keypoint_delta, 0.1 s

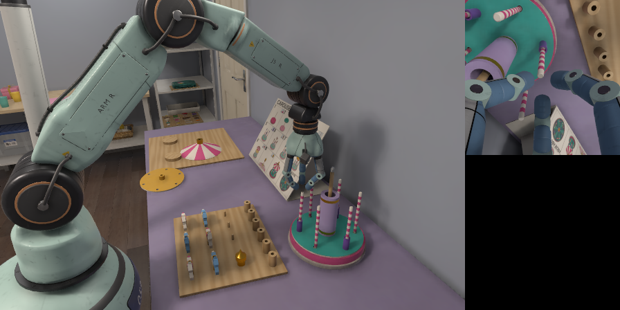R 165 417 695, 0 100 0, -75 0 66, 20, tips 0 -18 146, 16 9 147, -16 9 147. Base. Camera 616, -2 42 91, 100 5 0

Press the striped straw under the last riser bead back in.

R502501497494499506506499495t500504500i495497499m505497499 B500500500
